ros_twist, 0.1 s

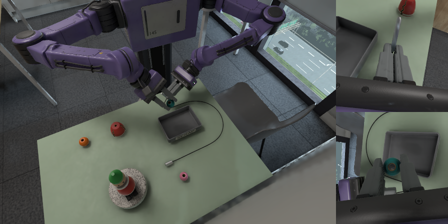R 504 -124 153, 34 55 -76, 38 -82 -42, 29. L 421 -99 79, 30 -84 -46, -94 -34 0, 6. Base. Camera 845 -249 672, -50 17 -85, 35 94 -2

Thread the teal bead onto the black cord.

right_twist: {linear: {x: -0.067, y: -0.003, z: -0.005}, angular: {x: 0.00, y: 0.00, z: 0.00}}
right_gripper: {position: 0.000}
left_twist: {linear: {x: 0.000, y: 0.000, z: 0.000}, angular: {x: 0.00, y: 0.00, z: 0.00}}
left_gripper: {position: 0.000}
cmd_vel: {linear: {x: 0.000, y: 0.000}, angular: {z: 0.00}}
